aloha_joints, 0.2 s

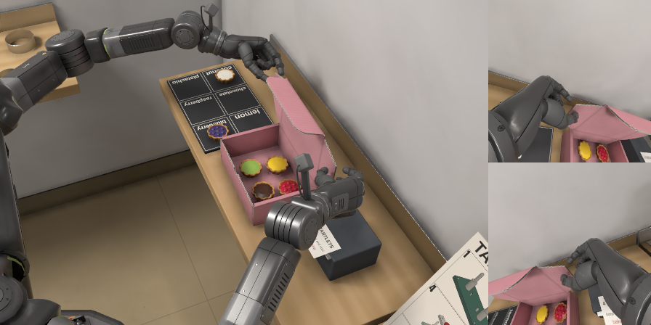R joints 85 44 -61 88 -117 41 -91, 702 -143 176, 33 83 -44, 93 -37 0, 15, tips 15 26 124, 15 68 125, 6 43 74, -10 40 66, -21 39 60. L joints 89 46 -65 78 85 -36 68, 715 180 177, 27 -86 -44, -95 -30 0, 15, tips 15 -26 124, 15 -68 126, 7 -44 74, -10 -40 66, -22 -39 59. Torso joints 185. Base. Camera 252 -736 985, 27 62 -74, 92 -39 1
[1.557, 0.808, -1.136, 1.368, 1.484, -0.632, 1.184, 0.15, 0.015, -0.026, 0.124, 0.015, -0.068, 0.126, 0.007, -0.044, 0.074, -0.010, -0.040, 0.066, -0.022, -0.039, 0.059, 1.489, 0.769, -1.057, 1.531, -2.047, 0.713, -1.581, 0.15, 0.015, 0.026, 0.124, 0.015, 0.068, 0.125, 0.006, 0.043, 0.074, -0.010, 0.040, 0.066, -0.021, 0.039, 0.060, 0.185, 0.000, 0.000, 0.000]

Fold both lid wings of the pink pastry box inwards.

[1.562, 0.792, -1.157, 1.387, 1.430, -0.617, 1.251, 0.08, 0.016, -0.032, 0.123, 0.016, -0.061, 0.125, 0.006, -0.043, 0.073, -0.010, -0.040, 0.065, -0.021, -0.039, 0.059, 1.487, 0.752, -1.060, 1.540, -2.090, 0.722, -1.539, 0.08, 0.015, 0.029, 0.124, 0.015, 0.065, 0.125, 0.006, 0.043, 0.074, -0.010, 0.041, 0.065, -0.021, 0.039, 0.060, 0.184, 0.000, 0.000, 0.000]
